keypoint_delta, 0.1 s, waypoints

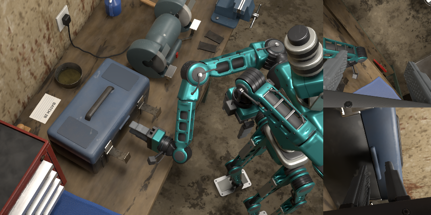R -50 1397 713, -86 3 51, -2 -100 2, 28. L 265 1107 598, 0 100 0, 36 0 -93, 94. Camera 1531, 3 87 50, 100 -4 0

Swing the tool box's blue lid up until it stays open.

R500502500500498501500498500 L500500500
